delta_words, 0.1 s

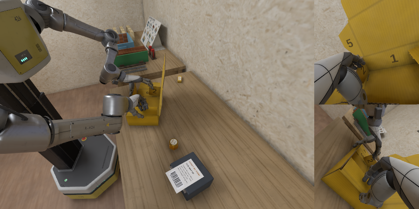R -109 519 521, 38 92 12, 5 -15 99, 29, tips 15 28 134, 25 73 136, 7 73 135, -11 74 132. L -127 548 723, 29 95 -11, -90 24 -36, 104, tips 8 20 128, 25 -123 128, 7 -124 129, -12 -124 124. Base. Camera 614, -4 67 74, 100 6 0

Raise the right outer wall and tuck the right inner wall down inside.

R down 2 near 1 tipaway 0 close 2t500501500i500499500m500500500r500500500 L right 1 tipaway 0t499501499i500499499m500498499r500497498 B500500500
